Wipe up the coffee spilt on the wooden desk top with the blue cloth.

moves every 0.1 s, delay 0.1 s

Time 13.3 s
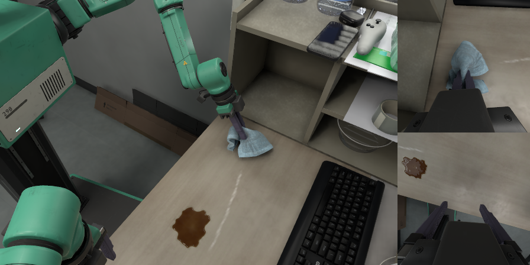C548 R455642290500600500462500407080e385596281 L536675404545587480460499408007e467578460

L476459499495506498500
L467463498494509497500
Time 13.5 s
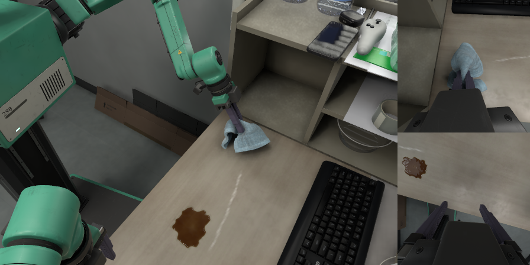C548 R455642290500600500462500407080e385596281 L532666404545585475456496410007e462575467

L459472496493511497500
L456481494492511497500
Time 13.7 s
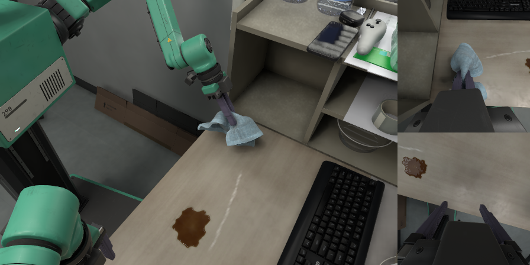C548 R455642290500600500462500407080e385596281 L523660403545583467450493414007e456576476

L457486495492511496500
L465490495494509497500
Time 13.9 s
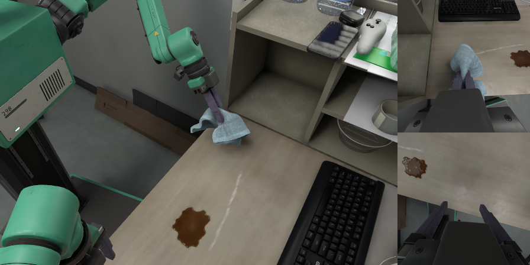C548 R455642290500600500462500407080e385596281 L514657402545579459443490418007e449582485

L475493495496506498500
L486497497497504499500
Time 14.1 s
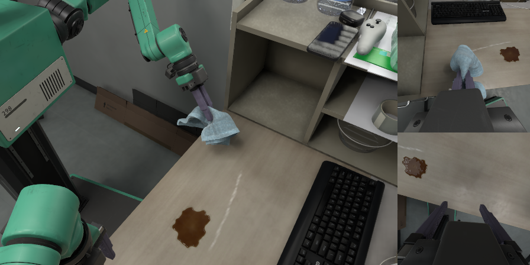C548 R455642290500600500462500407080e385596282 L509655401544577454439488421006e444588489

L494498498e496503503
L497499500e501494498
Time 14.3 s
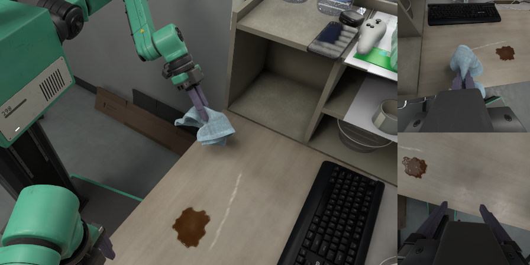C548 R455642290500600500462500407080e385596282 L508655400544576452438487423006e443590490

Le500497500
hold
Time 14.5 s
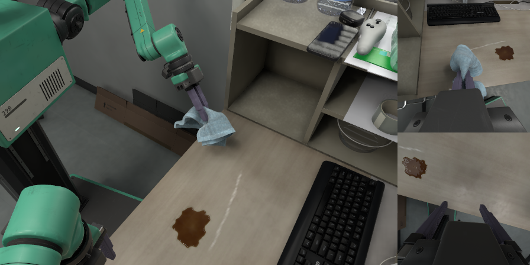C548 R455642290500600500462500407080e385596281 L508655400544576452438487423006e443589490

L499499501
hold
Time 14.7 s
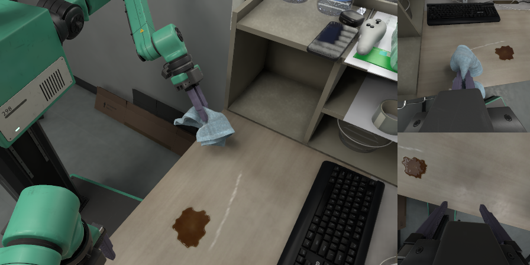C548 R455642290500600500462500407080e385596281 L507655400544576452438487423006e443589490

L501499503
L504499506500498500500e498508502
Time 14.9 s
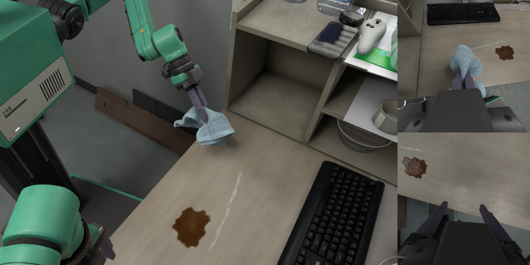C548 R455642290500600500462500407080e385596281 L508655401544576452438487423006e443589490

L508499510500495500500e497515503
L510501512500494500500e497524503
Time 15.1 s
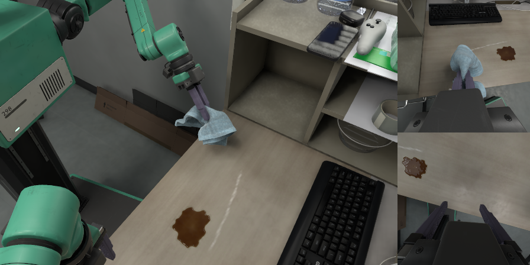C548 R455642290500600500462500407080e385595281 L510655402545576454440487421006e442592490

Re501501500 L510502511501494500500e497531501
Re501503499 L508505505501494501500e500537498
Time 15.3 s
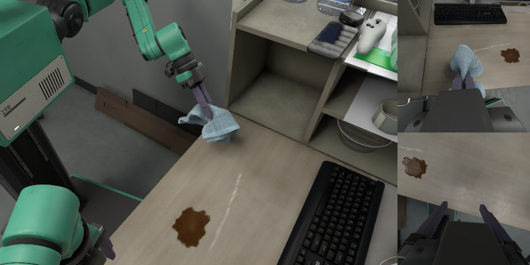C548 R455642290500600500462500407080e385595281 L512656405547577456444488418006e442598491

L505506495500497503500e505540492
L501504483501501503500e511541485
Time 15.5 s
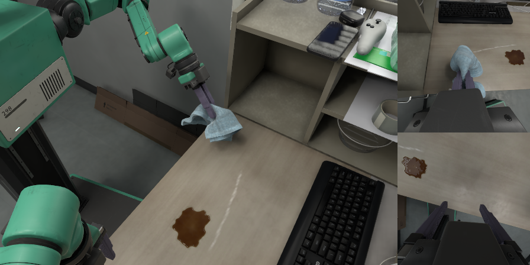C548 R455642290500600500462500407080e385595281 L514657404547578458446487417006e442606490

L496504475502503503500e515538480
L494500470503506502500e518529478
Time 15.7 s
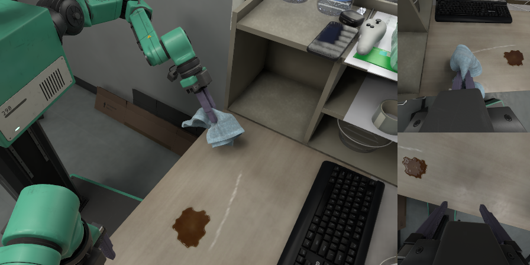C548 R455642290500600500462500407080e385596281 L513658399544579458445487418006e445614486

L492498469503507502500e519521477
L492497472503507501500e517515479
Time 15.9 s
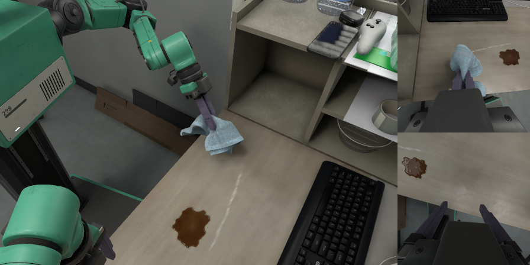C548 R455642290500600500462500407080e385596281 L512658392540581457441488420006e449619481

L493496479502506500500
L495497489
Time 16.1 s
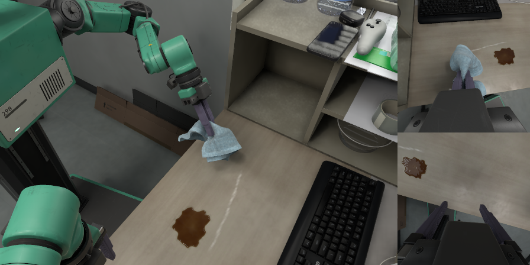C548 R455642290500600500462500407080e385596281 L510657387538582457437489423006e452621477

L497498496500502500500
hold
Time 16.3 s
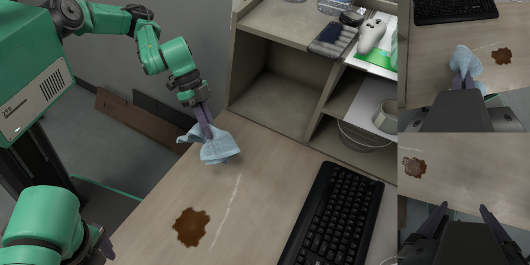C548 R455642290500600500462500407080e385596281 L510657386538582457436489424006e453622476

hold
hold
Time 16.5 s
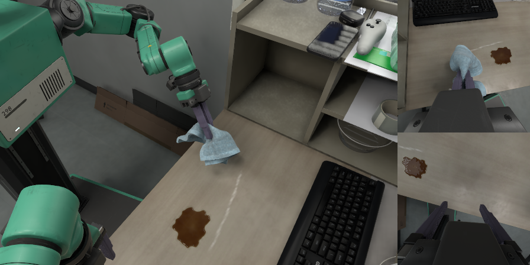C548 R455642290500600500462500407080e385596281 L510657386537582457436489424006e453622476

L500501496501500500500
L501502490502500501500
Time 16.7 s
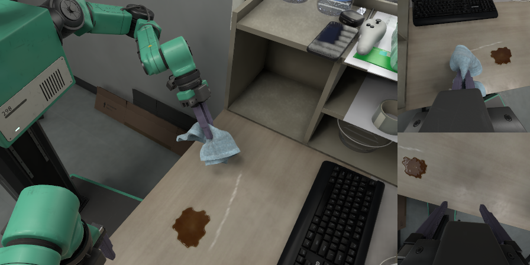C548 R455642290500600500462500407080e385596281 L510657385537582457436490424006e453622475

L503504478503501502500
L505507468504502503500
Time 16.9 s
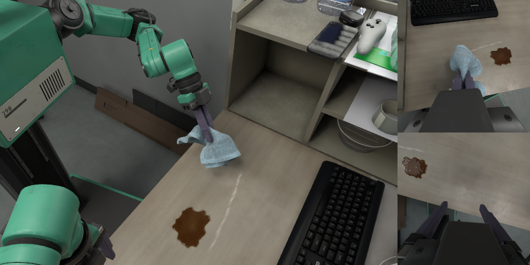C548 R455642290500600500462500407080e385596281 L511658381536584459436490424006e456625470

L505509459505503504500
L505510456506503504500
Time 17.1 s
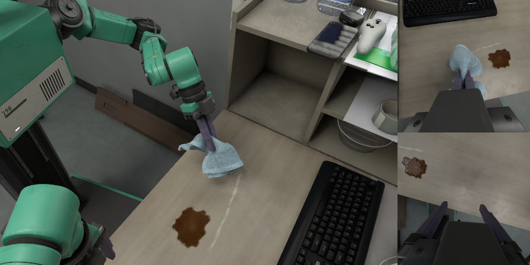C548 R455642290500600500462500407080e385596281 L512661372532587461435491425006e461628460

L504513457506502504500
L504518460506502503500
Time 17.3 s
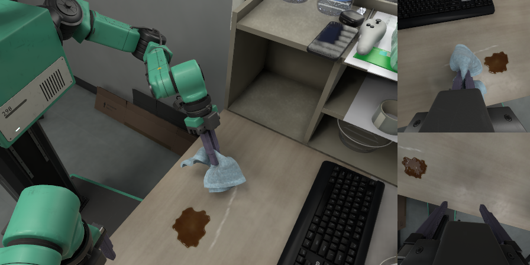C548 R455642290500600500462500407080e385596281 L513664363528589465434492426006e464629448

R499499501 L504524467504502502500
L503528473503501502500
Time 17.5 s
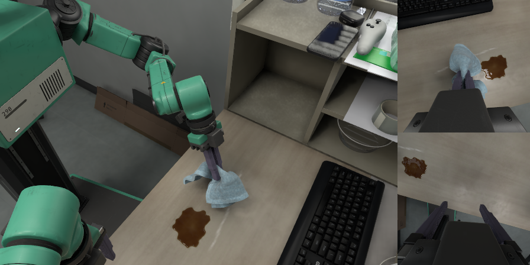C548 R455642290500600500462500407080e385596281 L514669355526591468432494427006e465629439

L503529479
L503526483
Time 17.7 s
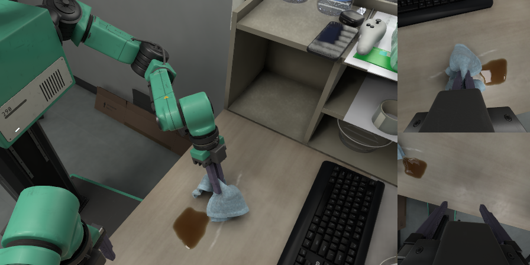C548 R455642290500600500462500407080e385596281 L515675350525592470432494426006e465630433

L502520489500500500500
L501513494
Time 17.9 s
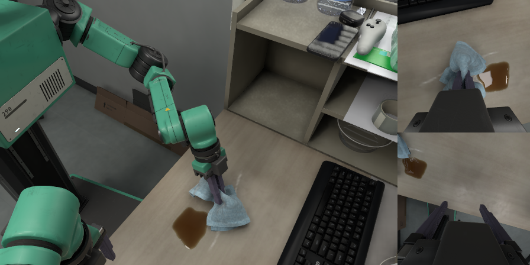C548 R455642290500600500462500407080e385596281 L515680347524592470432494426006e464631430

L500506498
hold
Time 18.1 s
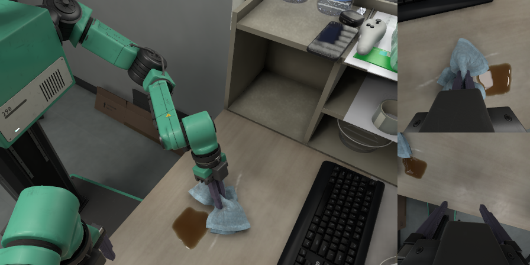C548 R455642290500600500462500407080e385596281 L515681346525592470433494426006e464631429

hold
hold
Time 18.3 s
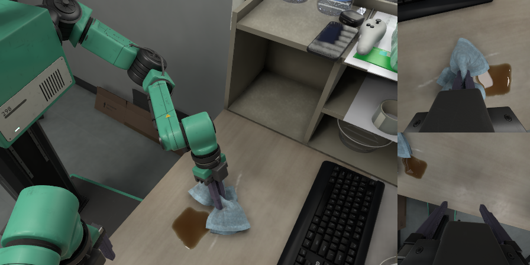C548 R455642290500600500462500407080e385596281 L515681346525592470433494426006e464631429

hold
hold
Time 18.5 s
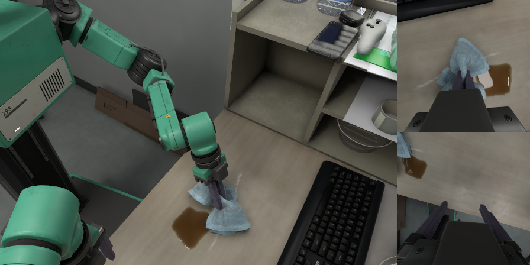C548 R455642290500600500462500407080e385596281 L515681346525592470433494426006e464631429

hold
hold
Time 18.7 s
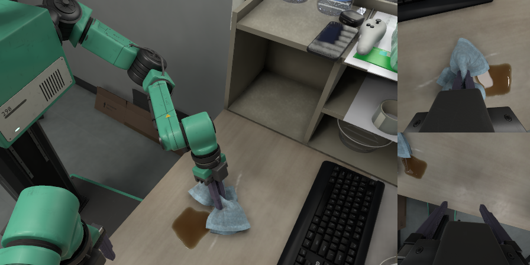C548 R455642290500600500462500407080e385596281 L515681346525592470433494426006e464631429

hold
hold
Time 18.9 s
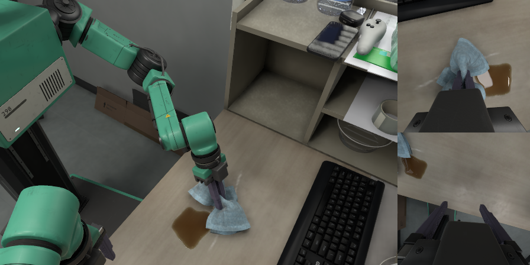C548 R455642290500600500462500407080e385596281 L515681346525592470433494426006e464631429

hold
hold
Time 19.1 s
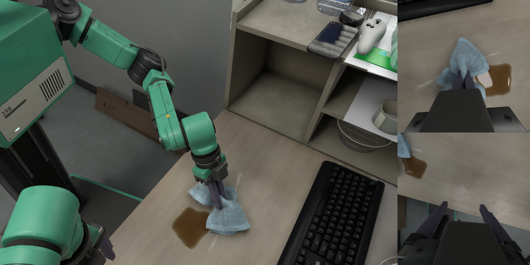C548 R455642290500600500462500407080e385596281 L515681346525592470433494426006e464631429

hold
hold
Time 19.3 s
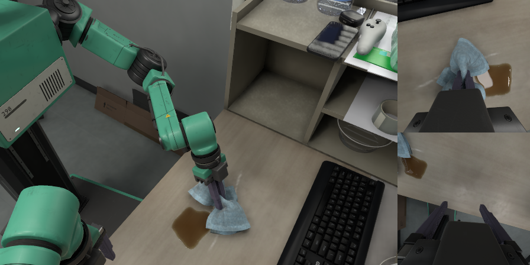C548 R455642290500600500462500407080e385596281 L515681346525592470433494426006e464631429

hold
hold
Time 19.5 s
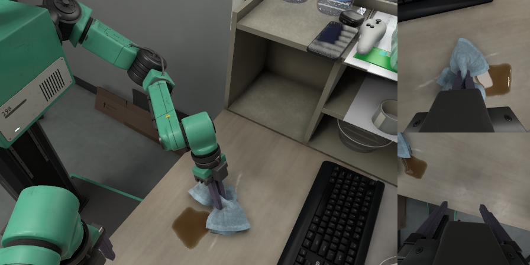C548 R455642290500600500462500407080e385596281 L515681346525592470433494426006e464631429

hold
hold
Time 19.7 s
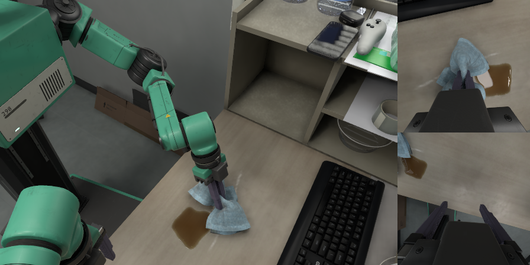C548 R455642290500600500462500407080e385596281 L515681346525592470433494426006e464631429

hold
hold
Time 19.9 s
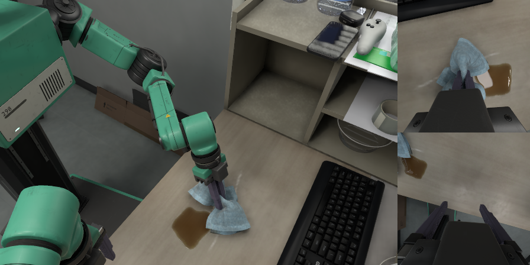C548 R455642290500600500462500407080e385596281 L515681346525592470433494426006e464631429

hold
hold
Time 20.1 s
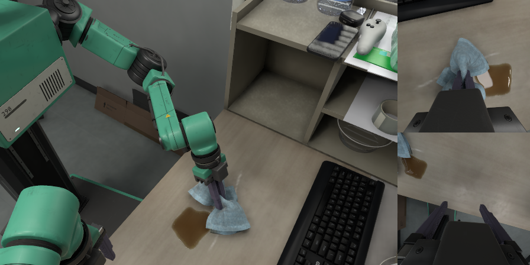C548 R455642290500600500462500407080e385596281 L515681346525592470433494426006e464631429

hold
hold
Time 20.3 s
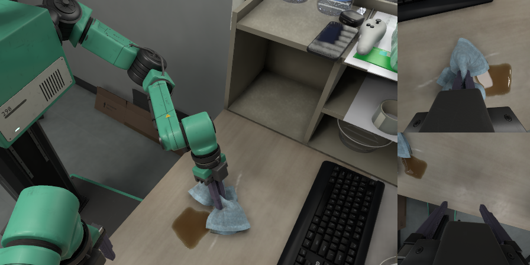C548 R455642290500600500462500407080e385596281 L515681346525592470433494426006e464631429

hold
hold
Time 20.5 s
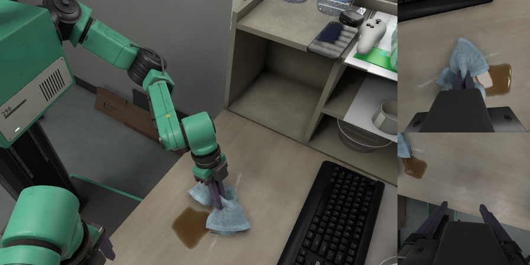C548 R455642290500600500462500407080e385596281 L515681346525592470433494426006e464631429

hold
hold
